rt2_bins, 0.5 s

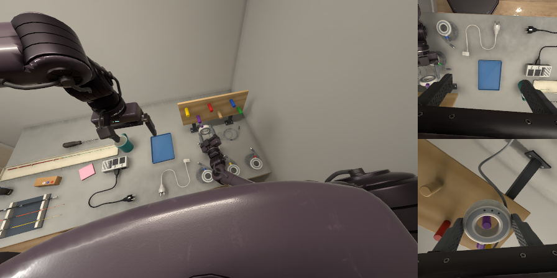R 562 -86 954, 99 12 -2, -10 76 -64, 74. L 408 176 1243, 0 0 -100, 0 100 0, 110. Camera 121 -13 1639, 49 -10 -87, -21 -98 0

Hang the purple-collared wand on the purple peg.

0 134 136 138 128 127 128 105 128 128 128 128 128 128 0
